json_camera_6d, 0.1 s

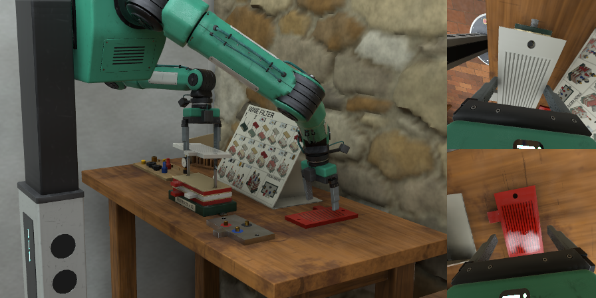R 293 154 2023, 14 94 30, 52 19 -83, 110. L -69 -7 2134, 0 100 2, 85 -1 53, 99. Base. Camera 1457, 0 -98 -21
{"right": {"position": [0.293, 0.154, 2.023], "rotation": [0.841, -0.271, 0.468, 0.523, 0.188, -0.831], "gripper": 0.110}, "left": {"position": [-0.069, -0.007, 2.134], "rotation": [-0.535, -0.013, 0.845, 0.845, -0.010, 0.535], "gripper": 0.099}, "base": [0.000, 0.000, 0.000]}

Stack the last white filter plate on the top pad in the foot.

{"right": {"position": [0.293, 0.154, 2.022], "rotation": [0.841, -0.271, 0.468, 0.523, 0.188, -0.831], "gripper": 0.110}, "left": {"position": [-0.068, 0.005, 2.137], "rotation": [-0.534, -0.013, 0.845, 0.845, -0.010, 0.534], "gripper": 0.090}, "base": [0.000, 0.000, 0.000]}
